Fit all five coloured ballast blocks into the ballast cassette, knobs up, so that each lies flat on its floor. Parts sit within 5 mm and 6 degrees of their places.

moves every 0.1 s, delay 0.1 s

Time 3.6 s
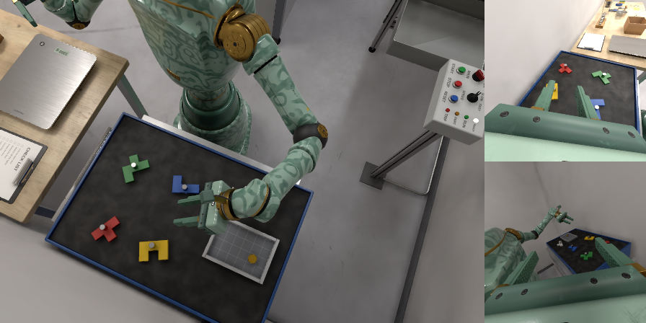C572 R379668407561507421421504439110e351734464 L460695281413550495509525596040e545704335

L474535483505495483500
L475535484505495483500
L475533485505495484500
L476532485505495484500
L477531486505496483500
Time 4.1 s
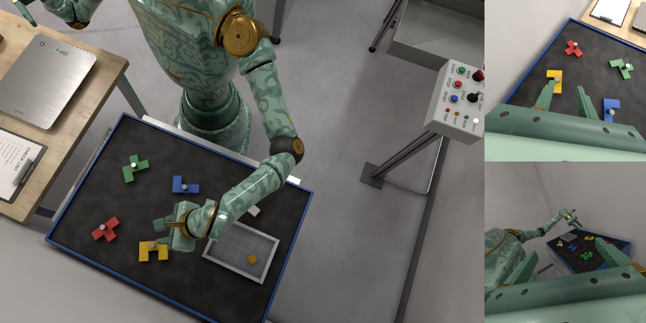C572 R379668407561507421421504439110e351734464 L445717271435576496507511599040e528701325

L478529487504496483500
L481525489504496485500
L485520490503496488500
L488515493502497491500
L492510496502498493500
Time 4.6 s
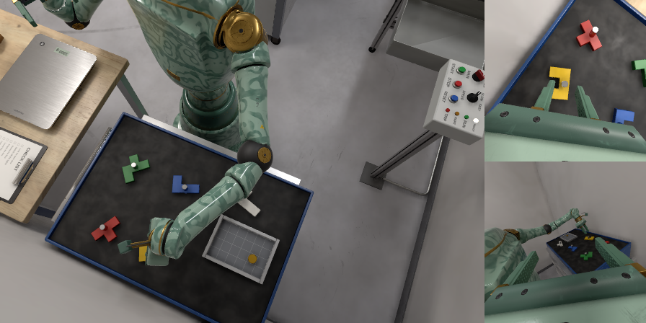C572 R379668407561507421421504439110e351734464 L436731265458591500502501600040e507696318

L496505498501499496500
hold
hold
hold
hold
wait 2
